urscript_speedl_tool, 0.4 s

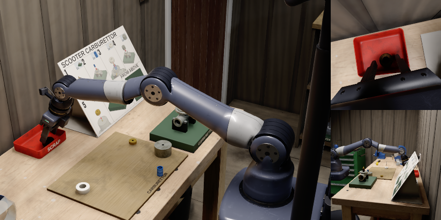R -411 975 1529, -39 91 16, 38 0 92, 54. Base. Camera 1017, 0 50 87, 100 0 0

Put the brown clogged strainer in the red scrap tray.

speedl(in_tool([0.006, 0.017, -0.103, -0.01, -0.03, 0.04]), a=5)
rq_move(130)
set_base([0.000, 0.000, 0.000])
